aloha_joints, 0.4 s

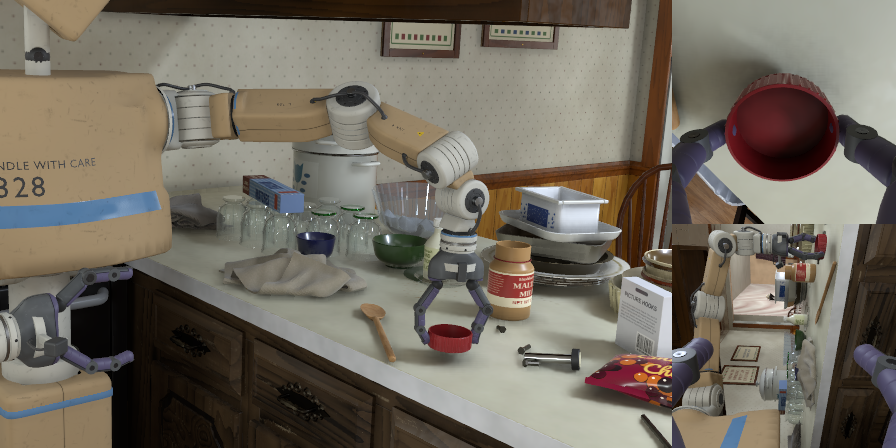R joints 73 42 -117 98 25 35 -112, 370 -32 148, 0 100 0, 0 0 -100, 100, tips 0 -58 146, 0 58 147. L joints 102 42 -133 48 -67 30 -21, 453 523 42, 0 -1 -100, 50 86 -1, 66, tips 0 41 146, 0 -42 146. Torso joints 564. Camera 1432 -561 527, -75 63 -21, 64 77 4
[1.776, 0.732, -2.317, 0.844, -1.178, 0.518, -0.367, 0.53, 0.000, 0.041, 0.146, 0.000, -0.042, 0.146, 1.281, 0.735, -2.045, 1.708, 0.429, 0.614, -1.951, 0.79, 0.000, -0.058, 0.146, 0.000, 0.058, 0.147, 0.564]

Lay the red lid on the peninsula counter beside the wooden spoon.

[1.687, 0.732, -2.228, 0.792, -1.175, 0.458, -0.410, 0.41, 0.000, 0.023, 0.143, 0.000, -0.014, 0.141, 1.279, 0.733, -2.045, 1.705, 0.430, 0.616, -1.952, 0.79, 0.000, -0.058, 0.146, 0.000, 0.058, 0.147, 0.565]
